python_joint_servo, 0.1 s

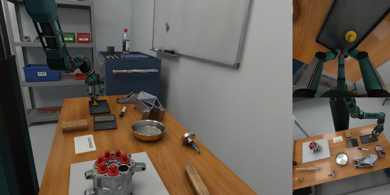R joints -81 18 72 -38 -76 -107, 212 410 40, 0 0 -100, -97 -23 0, 7, tips 0 -10 153, 11 6 153, -11 7 152. Torso joints 708. Base. Camera 332 -762 427, 18 93 -31, 98 -17 3
arm.servo_j([-1.412, 0.310, 1.254, -0.659, -1.321, -1.873])
arm.gripper.move(0.007)
arm.move_thumb(0.000, -0.010, 0.153)
arm.move_index(0.011, 0.006, 0.153)
arm.move_middle(-0.011, 0.007, 0.152)
torso.move(0.708)
base.move(0.000, 0.000, 0.000)

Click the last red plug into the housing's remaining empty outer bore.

arm.servo_j([-1.409, 0.298, 1.397, -0.645, -1.429, -1.950])
arm.gripper.move(0.022)
arm.move_thumb(0.000, 0.016, 0.135)
arm.move_index(-0.021, -0.012, 0.126)
arm.move_middle(0.020, -0.011, 0.126)
